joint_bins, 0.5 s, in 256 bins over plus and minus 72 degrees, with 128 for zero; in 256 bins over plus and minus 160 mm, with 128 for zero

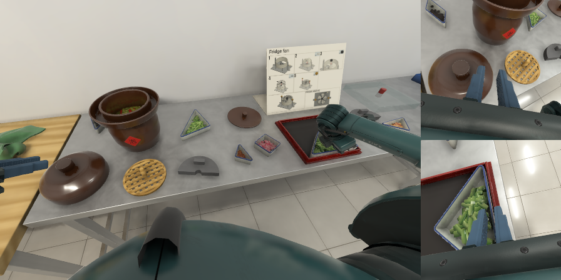R joints 26 73 -39 99 -144 95 112, 394 -568 53, 0 -62 -78, -100 1 -1, 13. L joints -6 45 29 126 -103 80 -20, 422 338 189, 65 -45 -62, -57 -82 0, 21. Torso joints 380. Base. Camera 108 -17 508, 68 -15 -72, -22 -98 0

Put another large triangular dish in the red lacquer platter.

135 122 124 140 118 130 116 30 128 128 128 128 128 128 128 48 128 128 128 128
